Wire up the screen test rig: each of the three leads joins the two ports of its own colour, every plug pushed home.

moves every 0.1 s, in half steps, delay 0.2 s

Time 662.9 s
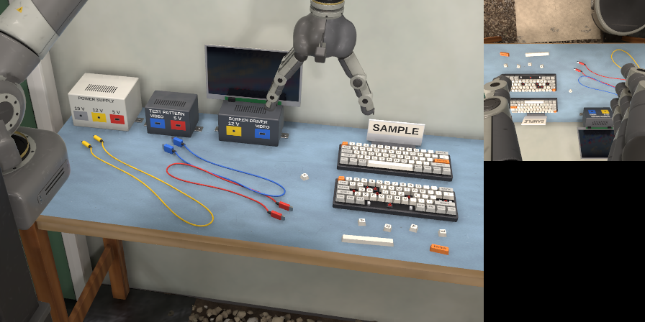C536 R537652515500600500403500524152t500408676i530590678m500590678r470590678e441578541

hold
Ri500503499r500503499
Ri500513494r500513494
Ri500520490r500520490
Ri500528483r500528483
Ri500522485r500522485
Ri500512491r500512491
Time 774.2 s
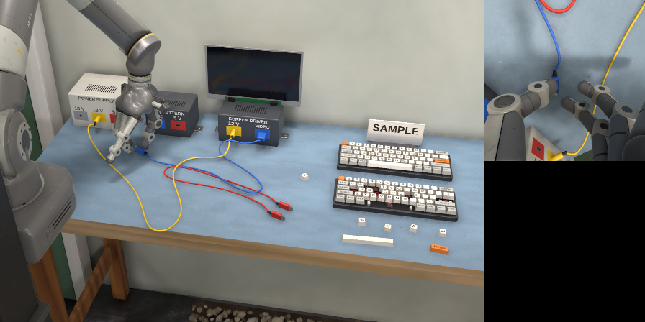C536 R430737603490599490435486425030t500478676i530621660m500531678r470506676e392597560

R512510516506500494500
R512516516509500492500t500498500
R512522516513500490500t500498500
R511526514513500490500t500499499
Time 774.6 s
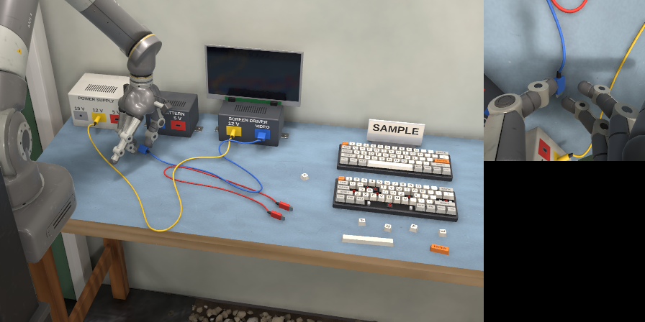C536 R432739606494600493434491425030t500477676i530621660m500531678r470506676e392598560

R508520509507500493500t500500499
R506516501t500501500
Rt500501500r500504503
Rt500500501r500507505
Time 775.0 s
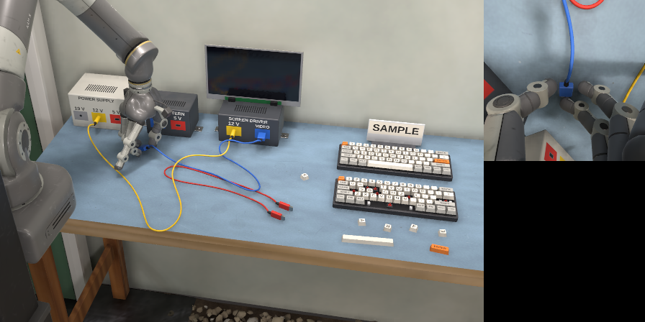C536 R434742609499600500434500424030t500477675i530621660m500531678r470504673e391599561

Rt500499502m500498501r500509505
Rr500510506
Rt500510501m500489501r500512506
Rt500520497m500481495r500513506
Rt500522495r500515506
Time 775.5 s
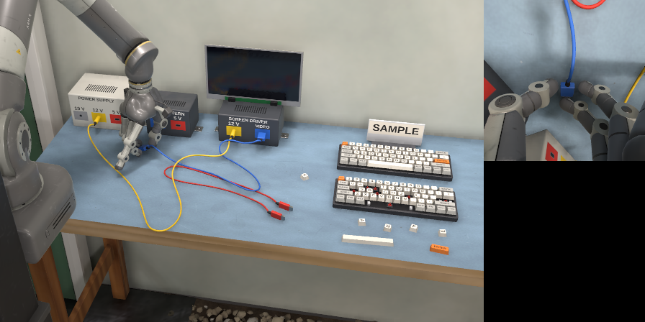C536 R434742610499600501434500425029t500479676i530621660m500531678r470504674e391599561

Rt500525490m500487494
Rt500528486
Rt500529483r500511505
Rt500527482r500509505
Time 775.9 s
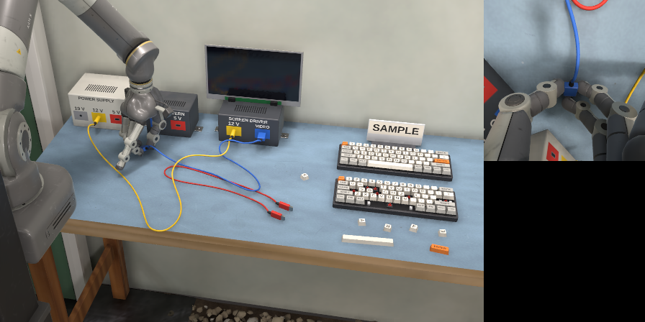C536 R434742610499600501434500425015t500491676i530621660m500529678r470507675e391599561

Rt500524481r500507505
hold
hold
R496504493
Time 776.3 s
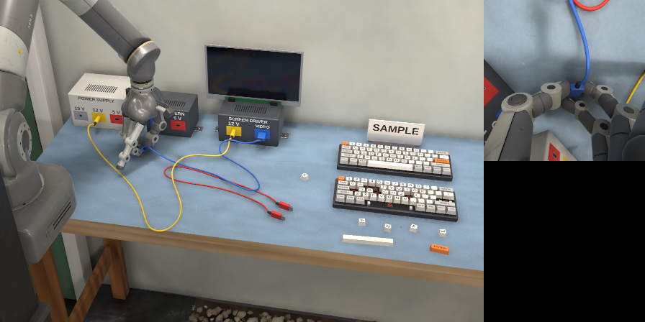C536 R435742610499600501434500425014t500498671i530621660m500535678r470505675e392599561

R496492493
R500476496500504500500
R503464498504510502500t500483510r500497496
R504472495506518506500t500479511r500495496
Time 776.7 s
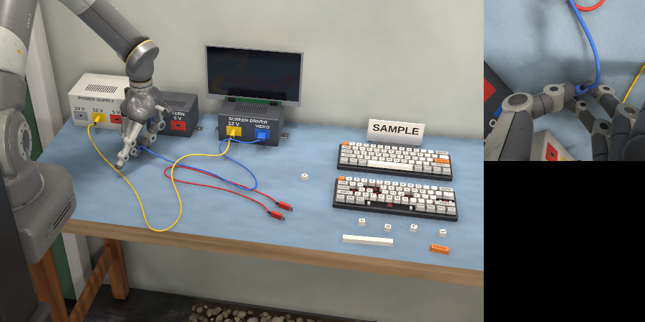C536 R434741609499600500434499425012t500504666i530621660m500539680r470510678e391598561

R506486494508526509500t500477510r500493495
R506496494511532510500t500482506e531480485
R507496493512534509500t500496503r500499500e532480483
R506494491511532507500t500509500m500490497r500501501e529482482
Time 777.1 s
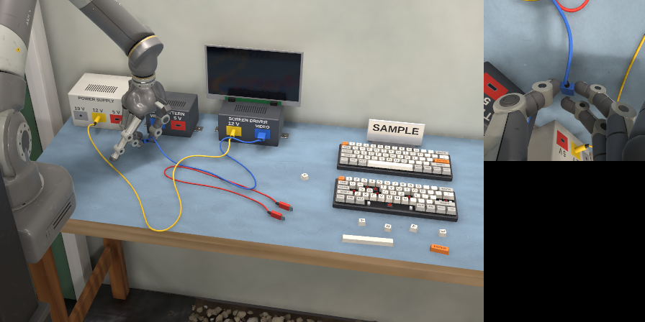C536 R435736608495600506422500437018t500480677i530621660m500522676r470505674e393594557

R505496492511532507500e528482480
R505496492512532509500e527482479
R506496491514530508500m500491497r500501501
R506496494515530505500t500507498m500489496
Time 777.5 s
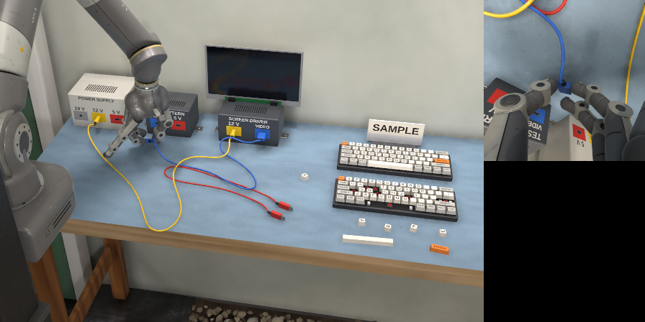C536 R436735607492598517409500459017t500479680i530621660m500519676r470505674e399589553

R506496494514532503500
R503496493514532503500
R503496493514530503500
R505496492514528503500
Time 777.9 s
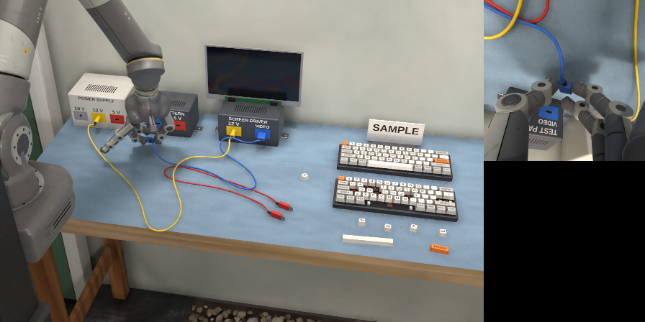C536 R438734606494595530402499482017t500480680i530621660m500520676r470506675e405585548

R504498495513526502500
R501498494512524500500
R501498494509522499500
R502496496509518499500
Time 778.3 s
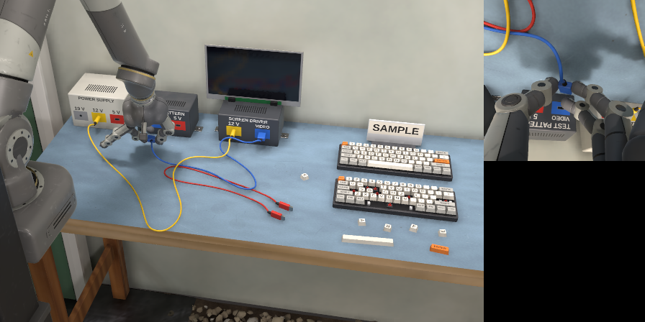C536 R439734605500592540400499504017t500480680i530621660m500520676r470506675e412582542

R502498499
hold
R503500501500502500500
R502500499
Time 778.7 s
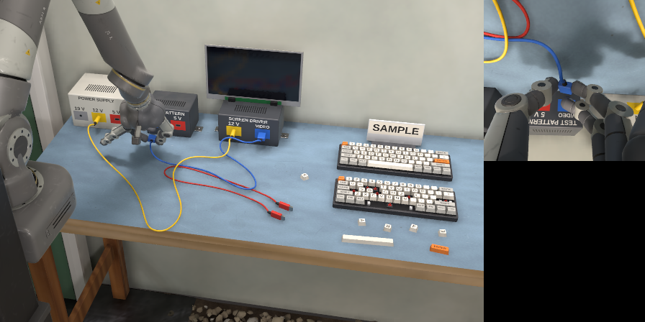C536 R439733604505590544401498514017t500480680i530621660m500520676r470506675e409581542

hold
Rt500520489i500505495m500487497r500513502
Rt500524487m500482492
Rt500522488r500519506
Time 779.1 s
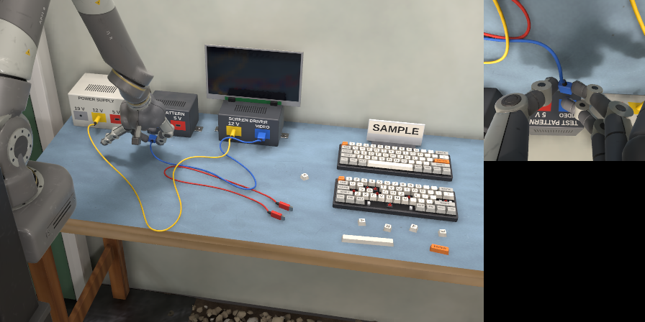C536 R439733604505590544401498515017t500480680i530621660m500520676r470506675e409581542

Rt500516492m500476489r500520505
Rt500513494m500473489r500520504
Rm500473488r500520503
Rr500521502
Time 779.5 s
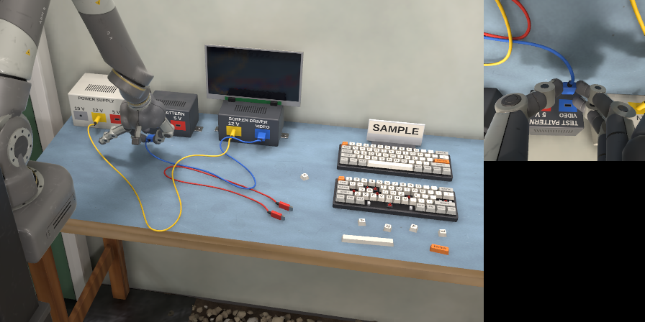C536 R439733604505590544401498515015t500487675i530626655m500525678r470529681e409581542

Rr500521500
Rr500521499
Rr500521498
Rr500521497
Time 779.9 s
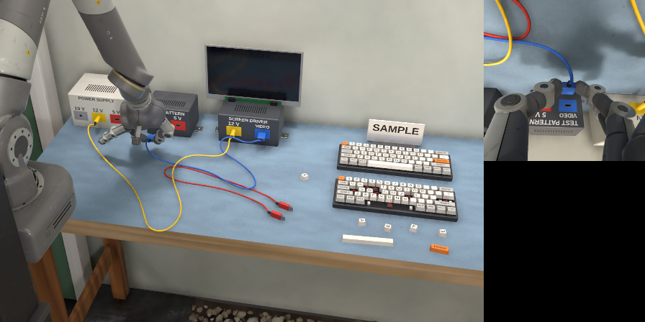C536 R439733604505590544401498515015t500486675i530626655m500524677r470553683e409581542

Rt500513494r500521495
hold
Rr500507499
Rr500513496
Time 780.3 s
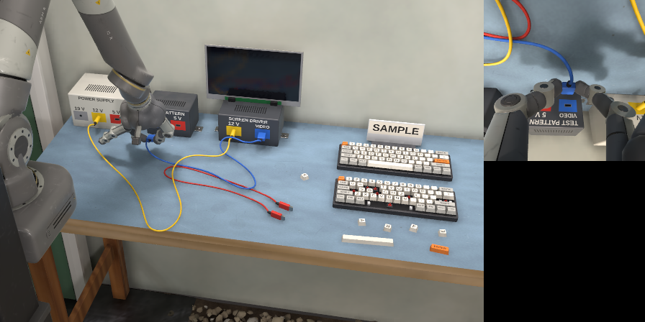C536 R439733604505590544401498515015t500486675i530626655m500524677r470579680e409581542

Rr500520492
Rr500520491
Rr500519490
Rr500516491
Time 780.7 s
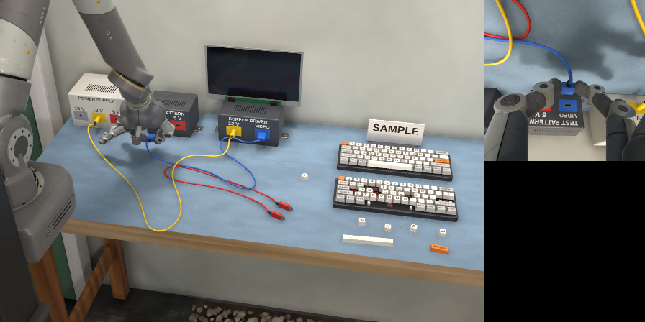C536 R439733604505590544401498515015t500486675i530626655m500524677r470596674e409581542

Rr500512492
Rr500509494
Rr500507495
hold
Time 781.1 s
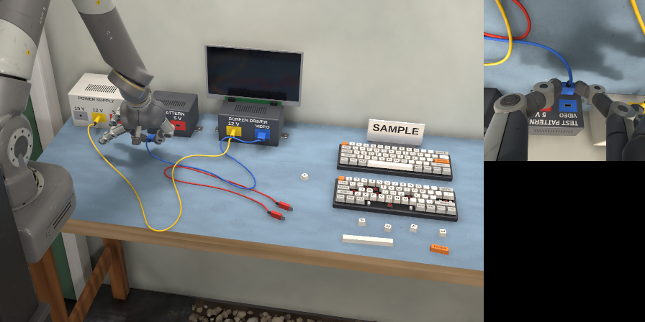C536 R439733604505590544401498515015t500486675i530626655m500524677r470615664e409581542

hold
R498506523508502497500
R498512546517504497500
R498514558520506495500
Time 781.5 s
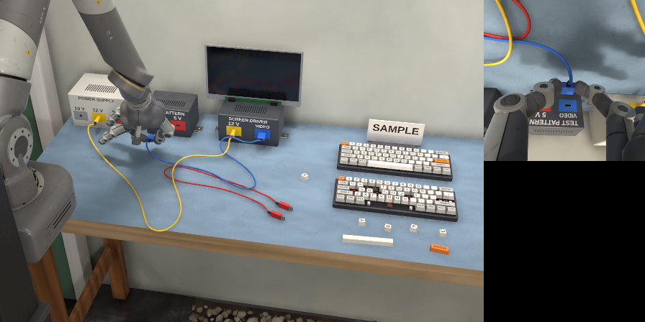C536 R439733604505589544401498515015t500486675i530626655m500524677r470620660e409581542

R502510556519506493500
R502506546513504494500
R502502534
R502500522
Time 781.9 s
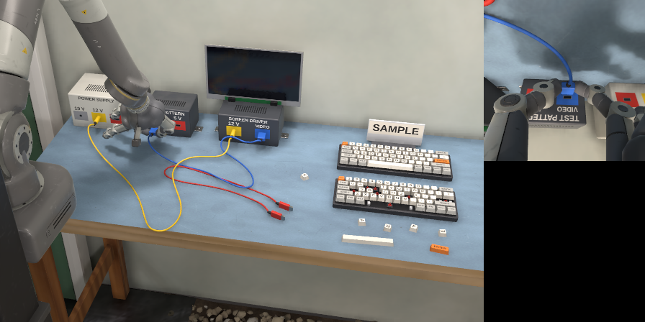C536 R439736616510583555402500519015t500486675i530626655m500524677r470620660e401588551

R503500512
R502500511
R503500512
R502498515
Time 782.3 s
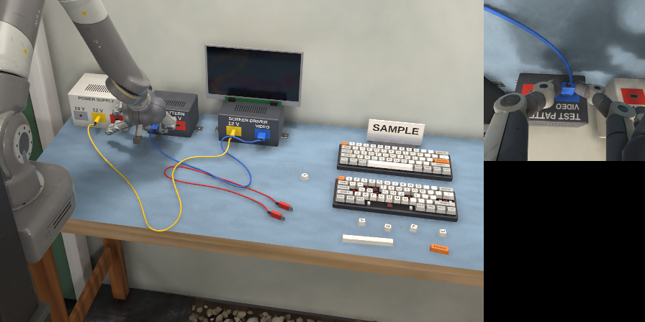C536 R440736621511582556402500519015t500486675i530626655m500524677r470620660e400590554

R503498520
R505498523
R506500525
R504500521r500502499
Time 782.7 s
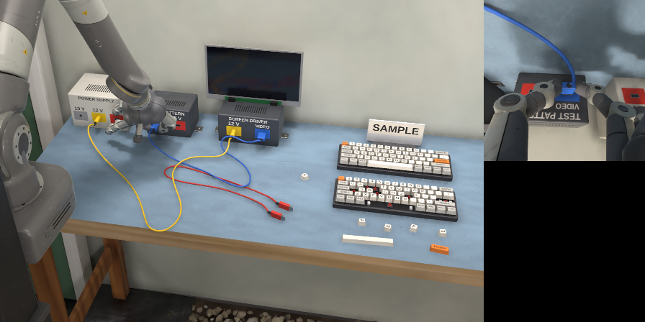C536 R440736622511582556402500519015t500486675i530626655m500524676r470620660e400590554

R502498522r500499501
R502498522r500497503
hold
Rr500495505
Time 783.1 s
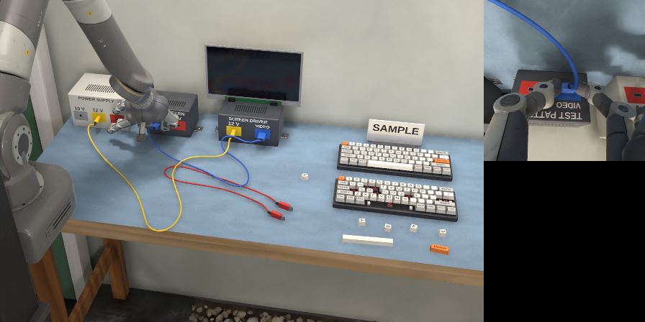C536 R441736623510582556401500516015t500486675i530626655m500524676r470623658e402591554

hold
hold
hold
hold
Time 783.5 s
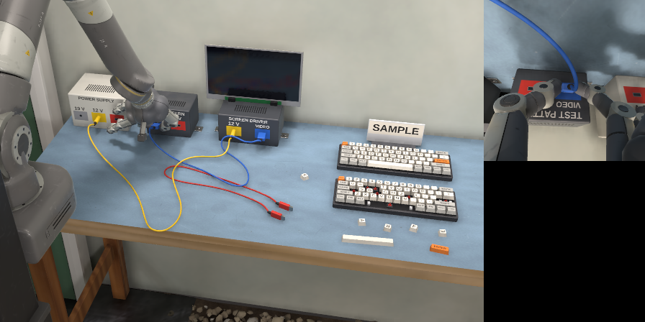C536 R441736624509582557401500515015t500485675i530626655m500523676r470622659e403591554

hold
hold
hold
hold
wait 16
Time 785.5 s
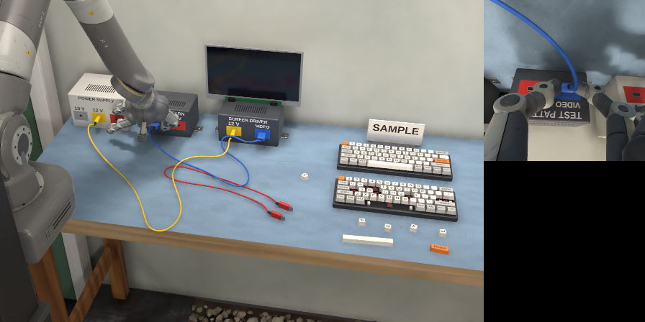C536 R440736624509582557401500515015t500485675i530626655m500523676r470622660e403591554

hold
hold
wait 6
R499500506
R497498495
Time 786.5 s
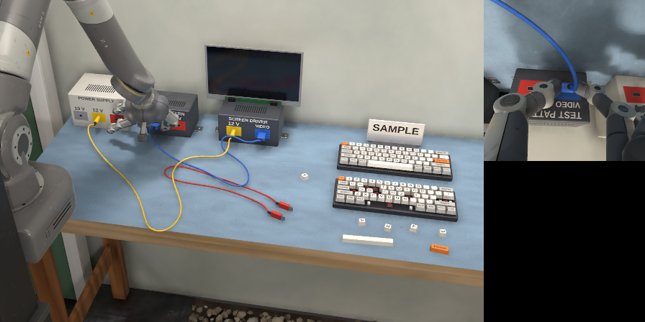C536 R440736624509582557401500515015t500485675i530626655m500523676r470622660e403591554

R495498484
R494498475r500509491
R497498480r500509491
hold
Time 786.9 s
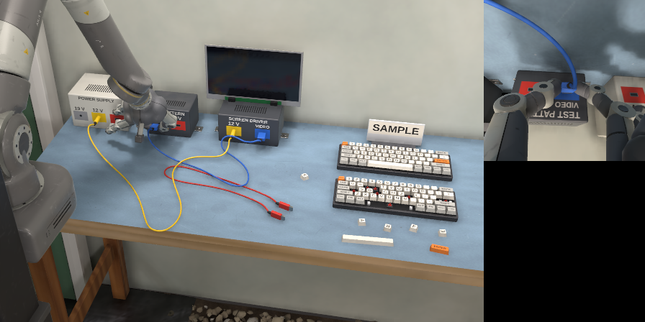C536 R440736621510582557402500518015t500485675i530626655m500523676r470619662e401590554

Rr500502499
hold
hold
R498504501512498500500
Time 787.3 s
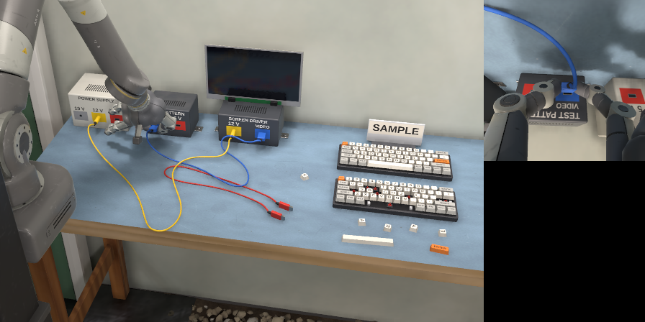C536 R439736620511582556402500519015t500485675i530626655m500523676r470628654e400589553

R499506503523496500500
R501508502525496499500
R505506504522498498500
R506504506515498498500
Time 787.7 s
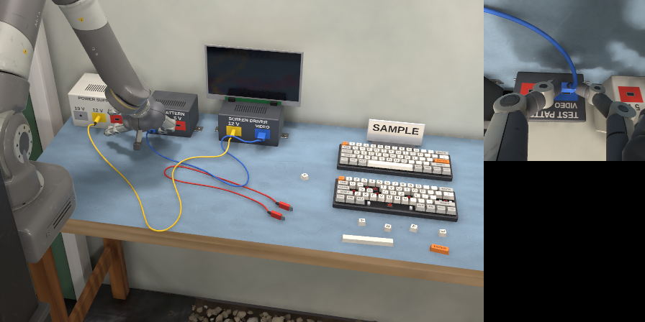C536 R439736620510575565402498517015t500485675i530626655m500523676r470627655e400592555

R504502510508498497500
hold
R499500503503500501500
hold
